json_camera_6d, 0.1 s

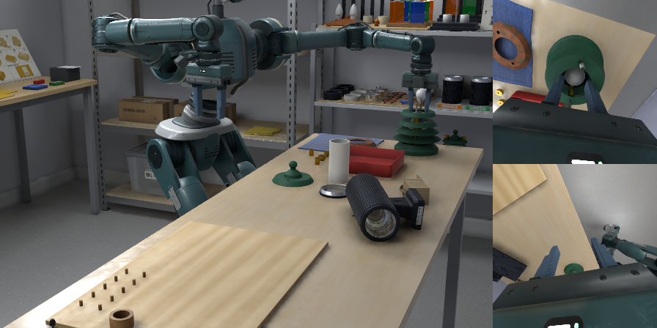R -92 -130 1683, 0 96 26, -81 -15 57, 61. L 567 -180 2206, 1 96 26, 92 10 -39, 39. Base. Camera 1311, -1 -96 -27
{"right": {"position": [-0.092, -0.130, 1.683], "rotation": [-0.587, 0.216, -0.780, -0.809, -0.153, 0.567], "gripper": 0.061}, "left": {"position": [0.567, -0.180, 2.206], "rotation": [0.400, -0.244, 0.883, 0.917, 0.100, -0.387], "gripper": 0.039}, "base": [0.000, 0.000, 0.000]}

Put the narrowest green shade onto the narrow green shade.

{"right": {"position": [-0.092, -0.130, 1.683], "rotation": [-0.587, 0.216, -0.780, -0.809, -0.153, 0.567], "gripper": 0.061}, "left": {"position": [0.567, -0.172, 2.208], "rotation": [0.400, -0.244, 0.884, 0.917, 0.099, -0.387], "gripper": 0.044}, "base": [0.000, 0.000, 0.000]}
